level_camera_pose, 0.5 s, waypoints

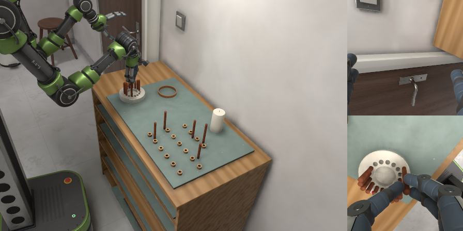R -152 809 1263, -4 100 -4, -34 -5 -94, 2, tips 0 -10 146, 12 7 146, -12 11 148. L -255 664 1554, 77 38 52, -31 93 -22, 126, tips 0 75 145, 12 -74 147, -12 -74 147. Base. Camera 1825, 4 63 78, 100 -6 0
R462702566496600496466495406002t500500500i500500500m500500500 L436666638577538552469593478126t500500500i500500500m500500500 B500500500

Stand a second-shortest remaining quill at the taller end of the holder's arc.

R458704571496600497467496406000t500503499m500494498 L436666639
